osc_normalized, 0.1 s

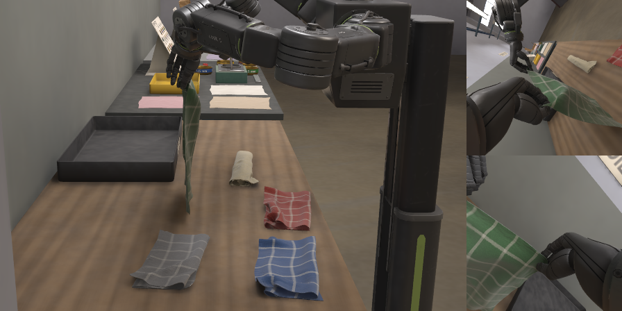R 452 -86 345, 28 0 -96, 95 11 27, 0, tips 14 36 103, 18 47 105, 3 39 104, -10 38 102, -23 40 92. L 450 121 325, 29 -21 -93, 9 98 -19, 0, tips 13 -39 101, 17 -47 105, 3 -47 104, -11 -43 102, -24 -45 92. Base. Camera 380 1544 570, -3 -96 -27, -100 3 1

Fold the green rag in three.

[0.037, -0.003, -0.039, 0.000, 0.000, 0.000, 1.00, 0.000, 0.000, 0.000, 0.000, 0.000, 0.000, 0.000, 0.000, 0.000, 0.000, 0.000, 0.000, 0.000, 0.000, 0.000, 0.033, 0.000, -0.029, 0.000, 0.000, 0.000, 1.00, 0.000, 0.000, 0.000, 0.000, 0.000, 0.000, 0.000, 0.000, 0.000, 0.000, 0.000, 0.000, 0.000, 0.000, 0.000, 0.000, 0.000, 0.000]
